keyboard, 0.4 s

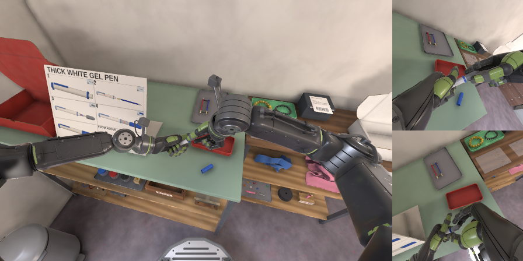R -7 419 330, -75 66 10, 61 62 49, 19, tips 15 29 124, 24 64 126, 7 64 125, -10 40 66, -22 40 59. L -18 488 305, 79 40 -46, -38 -26 -89, 0, tips 54 -100 78, 23 -46 56, 5 -44 52, -12 -42 46, -29 -43 46. Base. Head 0 49. Camera 569, 0 76 66, 100 0 0

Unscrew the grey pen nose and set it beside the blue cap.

R> a1 f1 k23 e20 j3 x1
